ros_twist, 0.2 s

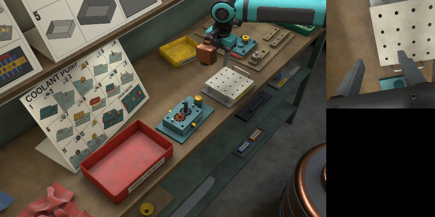R 725 62 126, 0 -1 -100, -97 23 -1, 55. Camera 455 1112 961, 30 -63 -72, -90 -43 -1

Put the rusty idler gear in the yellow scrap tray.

twist: {linear: {x: 0.039, y: 0.279, z: -0.006}, angular: {x: -0.01, y: 0.03, z: -0.01}}
gripper: {position: 0.030}
